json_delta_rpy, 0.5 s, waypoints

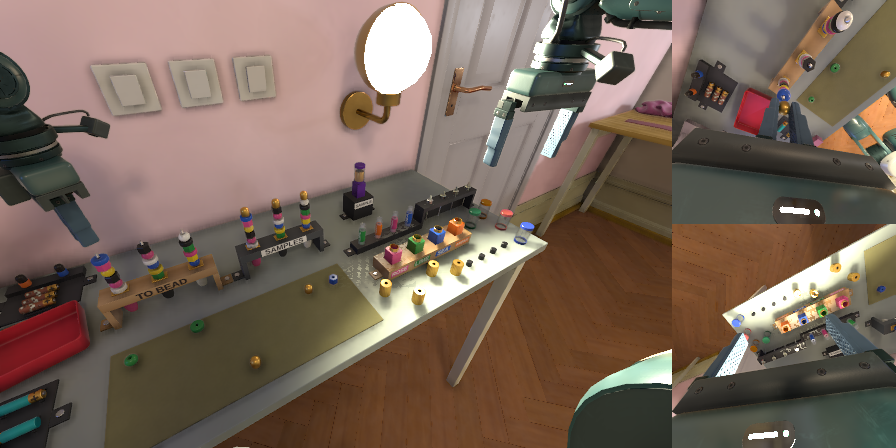R 439 -445 1032, 0 0 -100, 0 100 0, 110. L 535 235 951, 1 0 -100, -80 -61 0, 15. Base. Camera 113 -26 1208, 77 -24 -59, -30 -96 0

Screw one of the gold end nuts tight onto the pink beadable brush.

{"right": {"position": {"x": 0.1, "y": 0.1, "z": -0.1}}, "left": {"position": {"x": 1.0, "y": -1.1, "z": -25.5}, "grip": 0.00}, "base": {"forward": 0.0, "left": 0.1, "turn_left": 0.0}}
